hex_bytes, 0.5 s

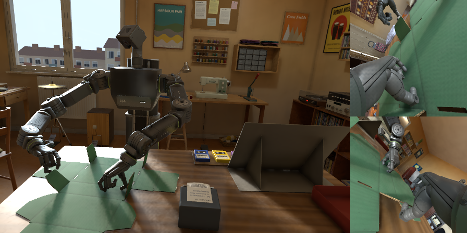R -418 438 791, 39 83 -40, 72 -55 -43, 28, tips 12 13 90, 13 69 92, 5 37 62, -9 33 55, -18 33 50. L -197 492 769, 6 97 -24, 96 1 29, 29, tips 13 -10 91, 13 -68 91, 5 -37 62, -8 -34 55, -18 -33 50. Base. Camera 494, 1 25 97, 100 -6 0

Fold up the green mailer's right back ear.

906A138859BE76175AA328047E480A8008008008008008008008008008008008007FD8048038008008009C48008008007FF7F47F6800800800800800800800800800800801803
